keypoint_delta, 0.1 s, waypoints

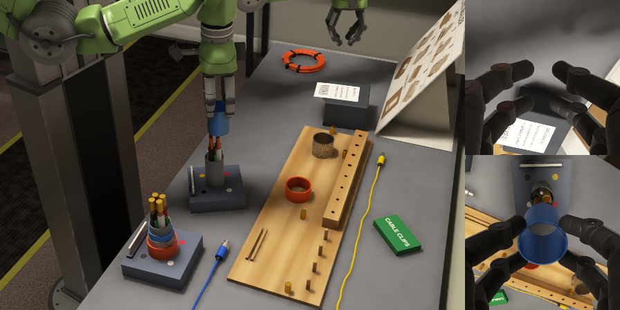R -29 591 934, 0 100 1, -12 -1 99, 28, tips 19 -21 147, 18 22 147, -18 22 147, -18 -22 146. L 309 668 1409, 0 100 -1, 100 0 3, 15, tips 18 16 147, 18 -15 147, -18 -15 147, -18 15 147. Base. Camera 1626, 0 61 79, 100 0 0

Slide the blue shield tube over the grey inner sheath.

R496507499497501515501501486t500505499i500493498m500492498r500505499 L500500500505500500496500500t500501499i500500500m500500500r500500500 B500500500
